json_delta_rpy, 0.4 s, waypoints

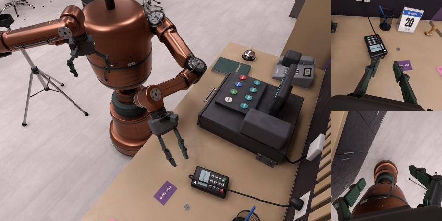R 379 -125 218, 0 0 -100, 0 -100 0, 138. L 830 186 101, 65 26 -71, 37 -93 -1, 46. Camera 1209 75 850, -64 11 -76, 20 98 -2

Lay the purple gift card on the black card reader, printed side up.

{"right": {"position": {"x": -0.7, "y": 0.1, "z": 0.2}, "rotation": {"roll": 0.1, "pitch": 0.0, "yaw": 0.0}}, "left": {"position": {"x": 79.5, "y": -65.0, "z": -33.8}, "rotation": {"roll": -0.2, "pitch": -0.7, "yaw": -0.3}}}
